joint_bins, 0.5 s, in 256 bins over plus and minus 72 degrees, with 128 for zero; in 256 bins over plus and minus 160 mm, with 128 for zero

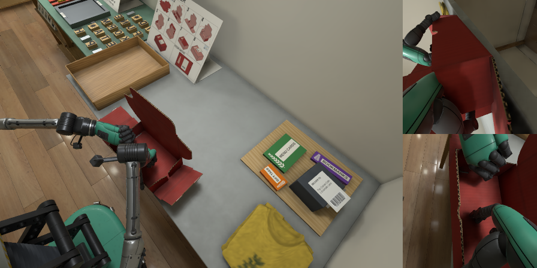R joints 53 25 -50 101 52 -93 -5, 459 -45 37, -17 -30 -94, 47 81 -35, 96, tips 19 -9 123, 24 106 124, 6 105 125, -10 41 66, -22 39 60. L joints 14 47 -31 120 33 -26 -62, 523 124 41, 89 4 -46, -5 100 -1, 0, tips 17 -37 107, 19 -50 109, 6 -45 62, -10 -43 56, -22 -42 51. Torso joints 228. Base. Camera 422 -355 734, 37 37 -85, 76 -65 4

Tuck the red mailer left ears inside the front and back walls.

128 128 128 128 128 128 128 254 126 128 128 128 128 128 128 129 127 128 128 128 128 128 128 128 128 128 128 128 128 128 2 128 128 128 128 128 128 128 128 128 128 128 128 128 128 128 128 128 128 128
